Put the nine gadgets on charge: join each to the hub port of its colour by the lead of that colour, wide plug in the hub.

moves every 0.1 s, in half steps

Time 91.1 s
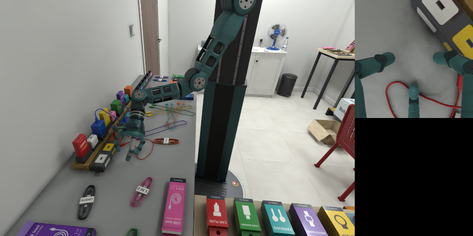C531 R447636402470591472474520594068t500458650i537521651m464521650e522571452

R527500508m499501501
R525500509
R525500509
R524502507
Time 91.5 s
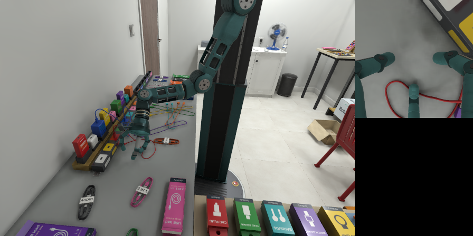C531 R453635403470591472474520594068t500458650i537521650m464521650e527573453

R526502506
R526502506
R526500506m497501500
R524500507
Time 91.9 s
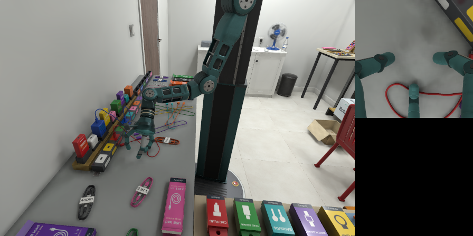C531 R458636405470591472474520594068t500458650i537521650m464521650e533575455

R524502507
R524502507
R526502506
R526500506m497502501
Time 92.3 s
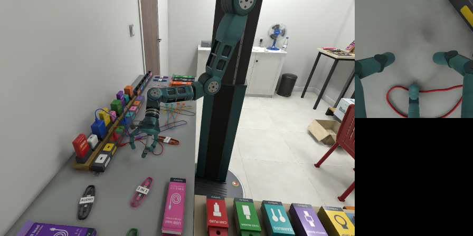C531 R464636406470591472474520594068t500458650i537521650m464521650e538577456

R526500506
R526500506
R526502506
R524502507
